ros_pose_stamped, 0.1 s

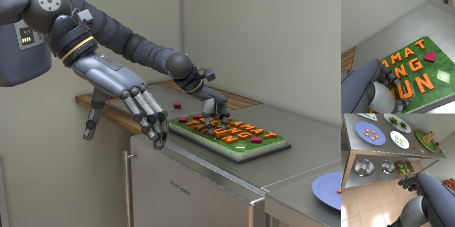R 473 -386 252, 0 0 -100, 100 0 0, 96, tips 15 -12 123, 21 106 124, 4 106 125, -13 107 122, -28 104 102. L 546 241 52, 12 -10 -99, -64 -77 1, 19, tips 16 -23 124, 15 -69 125, 6 -45 63, -10 -43 56, -22 -42 51. Base. Camera 696 -1068 510, -20 93 -30, 98 21 -2
right_pose: {position: {x: 0.4727, y: -0.3864, z: 0.2518}, orientation: {x: 0.707, y: 0.707, z: 0.000, w: 0.000}}
right_gripper: {position: 0.0960}
right_thumb: {thumb_x: 0.0149, thumb_y: -0.0120, thumb_z: 0.1231}
right_index: {index_x: 0.0211, index_y: 0.1057, index_z: 0.1242}
right_middle: {middle_x: 0.0039, middle_y: 0.1063, middle_z: 0.1253}
right_ring: {ring_x: -0.0125, ring_y: 0.1067, ring_z: 0.1216}
right_little: {little_x: -0.0282, little_y: 0.1044, little_z: 0.1022}
left_pose: {position: {x: 0.5458, y: 0.2409, z: 0.0517}, orientation: {x: 0.938, y: -0.339, z: 0.073, w: 0.030}}
left_gripper: {position: 0.0191}
left_thumb: {thumb_x: 0.0156, thumb_y: -0.0229, thumb_z: 0.1244}
left_index: {index_x: 0.0151, index_y: -0.0691, index_z: 0.1253}
left_middle: {middle_x: 0.0063, middle_y: -0.0449, middle_z: 0.0627}
left_ring: {ring_x: -0.0098, ring_y: -0.0425, ring_z: 0.0558}
left_little: {little_x: -0.0221, little_y: -0.0420, little_z: 0.0505}
base: {forward: 0.0000, left: 0.0000, turn_left: 0.000}

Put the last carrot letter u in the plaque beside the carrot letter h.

right_pose: {position: {x: 0.4729, y: -0.3864, z: 0.2517}, orientation: {x: 0.707, y: 0.707, z: 0.000, w: 0.000}}
left_pose: {position: {x: 0.5459, y: 0.2408, z: 0.0486}, orientation: {x: 0.938, y: -0.339, z: 0.072, w: 0.029}}
left_gripper: {position: 0.0037}
left_thumb: {thumb_x: 0.0164, thumb_y: -0.0341, thumb_z: 0.1223}
left_index: {index_x: 0.0165, index_y: -0.0581, index_z: 0.1230}
left_middle: {middle_x: 0.0063, middle_y: -0.0449, middle_z: 0.0626}
left_ring: {ring_x: -0.0099, ring_y: -0.0427, ring_z: 0.0556}
left_little: {little_x: -0.0218, little_y: -0.0420, little_z: 0.0505}
base: {forward: -0.0002, left: 0.0001, turn_left: 0.000}
